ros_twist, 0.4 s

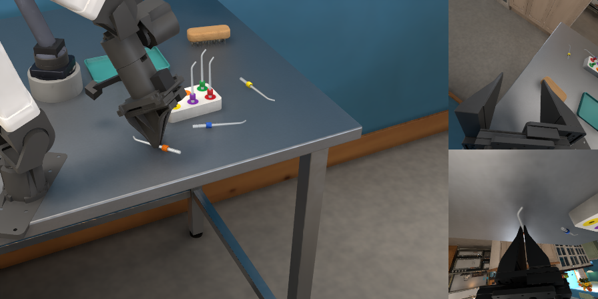R 236 -161 14, 46 -14 -88, 30 95 0, 4. L 302 359 122, 68 -42 -60, -49 -87 5, 75. Camera 480 -1009 644, -12 80 -60, 99 14 0

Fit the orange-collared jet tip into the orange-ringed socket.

right_twist: {linear: {x: 0.004, y: 0.007, z: -0.001}, angular: {x: 0.02, y: -0.03, z: 0.00}}
right_gripper: {position: 0.029}
left_twist: {linear: {x: 0.000, y: 0.000, z: 0.000}, angular: {x: 0.00, y: 0.00, z: 0.00}}
left_gripper: {position: 0.075}
